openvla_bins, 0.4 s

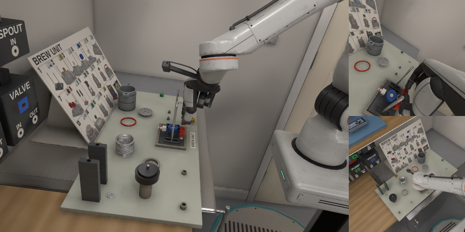R 34 7 799, -20 84 51, 5 -51 86, 5, tips 24 46 155, 26 81 157, 9 64 90, -14 60 80, -31 59 72. Base. Camera 1342, 12 -85 -51

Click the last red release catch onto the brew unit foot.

127 133 132 128 128 128 0 128 128 128 128 128 128 128 128 128 128 128 128 128 128 128 128 128 128
